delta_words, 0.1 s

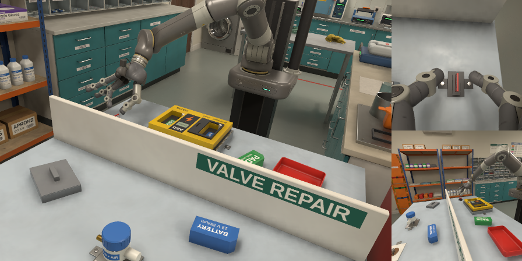R -241 507 1067, -34 76 -55, -88 -5 47, 39, tips 0 -33 176, 30 125 157, 0 30 178, -30 125 157. Base. Camera 1415, 5 48 88, 99 -11 0

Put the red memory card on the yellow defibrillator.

R down 2 tipaway 0 open 1t500500500i500500500m500501500r500500500 B500500500
